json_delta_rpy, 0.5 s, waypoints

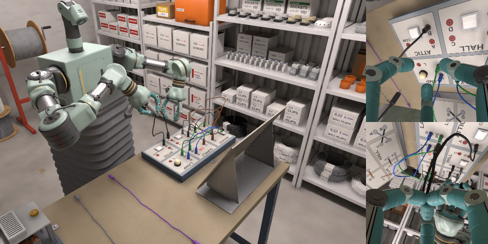R 443 -9 307, 38 52 -77, -81 59 0, 0, tips 0 -9 134, 7 4 134, -6 4 134. L 414 157 193, -3 -35 -94, 0 94 -35, 40, tips 0 27 146, 24 -14 146, -24 -14 147. Base. Camera 1012 -833 841, -41 76 -50, 88 47 -1

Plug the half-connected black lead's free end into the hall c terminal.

{"right": {"position": {"x": 0.3, "y": -0.9, "z": -0.2}, "rotation": {"roll": 0.1, "pitch": 0.0, "yaw": 0.0}, "thumb": {"thumb_x": 0.0, "thumb_y": 7.1, "thumb_z": -4.8}, "index": {"index_x": -9.4, "index_y": -5.5, "index_z": -7.2}, "middle": {"middle_x": 9.8, "middle_y": -6.1, "middle_z": -7.5}}, "left": {"position": {"x": 73.8, "y": -76.2, "z": 89.8}, "rotation": {"roll": -5.4, "pitch": -1.4, "yaw": -17.5}, "thumb": {"thumb_x": 0.0, "thumb_y": -0.3, "thumb_z": -0.2}, "index": {"index_x": 0.2, "index_y": -0.4, "index_z": 0.0}, "middle": {"middle_x": -0.2, "middle_y": -0.4, "middle_z": 0.0}}, "base": {"forward": 0.1, "left": 0.0, "turn_left": 0.0}}
